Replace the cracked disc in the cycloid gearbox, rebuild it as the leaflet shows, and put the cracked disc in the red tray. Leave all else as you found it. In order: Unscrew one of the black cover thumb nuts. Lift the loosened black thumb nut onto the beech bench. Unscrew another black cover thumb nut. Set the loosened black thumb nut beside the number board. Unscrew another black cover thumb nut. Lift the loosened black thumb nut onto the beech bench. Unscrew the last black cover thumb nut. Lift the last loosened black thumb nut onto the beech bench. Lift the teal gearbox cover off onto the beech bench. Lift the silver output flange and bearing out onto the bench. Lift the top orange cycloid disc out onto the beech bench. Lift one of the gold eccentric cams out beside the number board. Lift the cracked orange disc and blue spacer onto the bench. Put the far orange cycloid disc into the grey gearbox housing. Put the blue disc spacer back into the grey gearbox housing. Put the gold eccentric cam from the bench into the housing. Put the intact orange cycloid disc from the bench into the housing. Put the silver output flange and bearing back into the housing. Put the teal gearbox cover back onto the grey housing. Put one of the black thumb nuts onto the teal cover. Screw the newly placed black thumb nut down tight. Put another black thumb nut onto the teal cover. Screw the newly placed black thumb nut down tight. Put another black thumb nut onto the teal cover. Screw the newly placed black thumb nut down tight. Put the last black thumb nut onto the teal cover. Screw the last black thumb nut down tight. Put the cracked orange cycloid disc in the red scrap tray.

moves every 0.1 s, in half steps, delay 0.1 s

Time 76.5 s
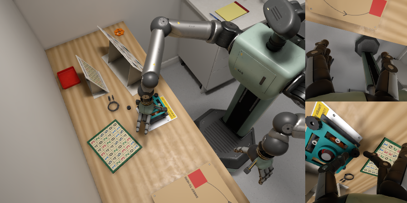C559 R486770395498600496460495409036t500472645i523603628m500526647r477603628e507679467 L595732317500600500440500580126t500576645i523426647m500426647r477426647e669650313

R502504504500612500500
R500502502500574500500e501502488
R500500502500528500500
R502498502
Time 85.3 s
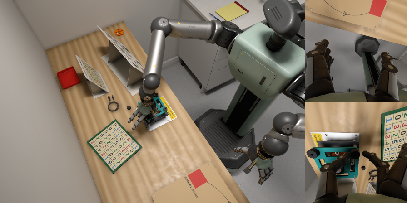C559 R486771395495600498417495445028t500477645i523603628m500523648r477603628e507679466 L595732317500600500440500580126t500576645i523426647m500426647r477426647e669649313

Rt500503500m500494499
Rt500504500m500494499
Rt500505500
Rm500495500
Rt500505499
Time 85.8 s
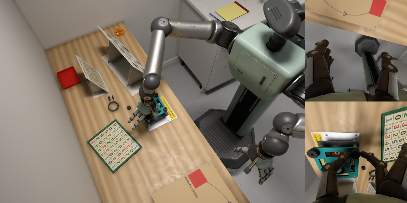C559 R486771395495600498417495445021t500479646i523603628m500517648r477603628e507679466 L595732317500600500440500580126t500576645i523426647m500426647r477426647e669649313

Rt500505498m500494499
Rt500505497m500493498
R500500500500492500500m500492498
R502500500500454500500t500504496
R502498500500412500500e506482499
R502498500500390500500
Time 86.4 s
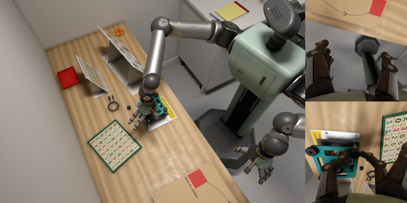C559 R485771395496600497425495434020t500478645i523603628m500516648r477603628e507678466 L595732317500600500440500580126t500576645i523426647m500426647r477426647e669649313

R504498500500386500500
R504498502498386500500e507482491
R504498502498388500500
R504496502500386500500
